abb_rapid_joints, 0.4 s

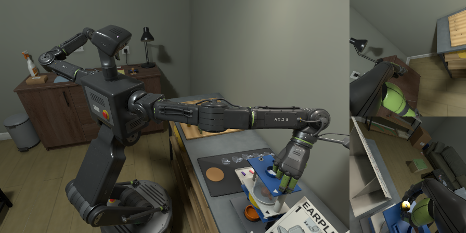R joints 9 106 -27 47 85 -113 125, 120 -770 276, 0 3 -100, -100 -1 0, 19, tips 14 29 125, 24 64 125, 6 63 125, -10 43 56, -22 42 51. L joints 62 115 -35 112 109 -75 7, 312 482 386, 0 0 -100, -100 0 0, 96, tips 15 12 123, 21 -106 124, 4 -106 125, -13 -107 122, -28 -104 102. Torso joints 395. Base. Camera -415 -793 815, 61 57 -55, 67 -74 -3
T_ROB_R: MoveAbsJ [8.9,105.9,-27.1,46.6,85.0,-112.7,124.7], vmax, fine, tool0;
T_ROB_R: g_MoveTo 19.1;
T_ROB_R: Set_thumb [13.7,29.4,124.6];
T_ROB_R: Set_index [23.9,63.8,125.3];
T_ROB_R: Set_middle [6.4,63.2,125.2];
T_ROB_R: Set_ring [-9.9,43.2,55.9];
T_ROB_R: Set_little [-21.9,41.6,50.6];
T_ROB_L: MoveAbsJ [61.7,115.0,-35.0,111.8,108.7,-74.7,6.6], vmax, fine, tool0;
T_ROB_L: g_MoveTo 96.0;
T_ROB_L: Set_thumb [15.0,12.0,123.1];
T_ROB_L: Set_index [21.1,-105.7,124.2];
T_ROB_L: Set_middle [4.0,-106.2,125.3];
T_ROB_L: Set_ring [-12.5,-106.9,121.5];
T_ROB_L: Set_little [-28.1,-104.4,102.2];
Set_torso [394.6];
Set_base [0.0,0.0,0.0];

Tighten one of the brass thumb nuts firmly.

T_ROB_R: MoveAbsJ [26.8,118.0,-51.9,71.0,87.2,-92.0,109.6], vmax, fine, tool0;
T_ROB_R: g_MoveTo 34.4;
T_ROB_R: Set_thumb [14.5,22.2,124.6];
T_ROB_R: Set_index [23.8,71.5,125.4];
T_ROB_R: Set_middle [6.6,72.2,125.3];
T_ROB_R: Set_ring [-9.9,41.2,58.9];
T_ROB_R: Set_little [-21.9,40.6,53.6];
T_ROB_L: MoveAbsJ [61.8,115.1,-35.2,111.8,108.7,-74.7,6.6], vmax, fine, tool0;
